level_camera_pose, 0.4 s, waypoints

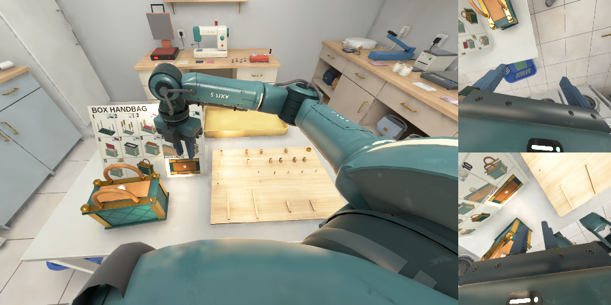R -130 353 341, 0 100 0, 93 0 -36, 29. L -547 157 125, 0 100 0, -39 0 -92, 110. Base. Head -29 46. Camera 583, 0 72 70, 100 0 0
R468588335500600500593500464029 L363539281500600500461500408110 B500500500 E500500

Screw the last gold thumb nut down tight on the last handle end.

R467588335500600500593500464029 B492480500 E501500
